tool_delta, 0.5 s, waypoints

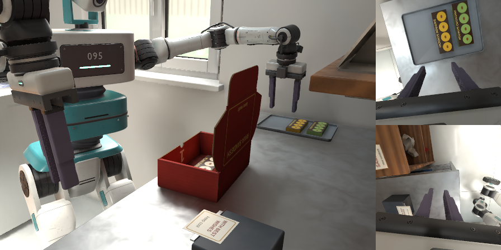R -185 237 463, 15 99 -1, -68 11 72, 28. L 358 295 1178, 9 98 16, 82 2 -57, 72. Base. Camera 404, 1 30 95, 100 -3 0

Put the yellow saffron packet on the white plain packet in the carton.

R500500500 L602530559500509492504 B500500500
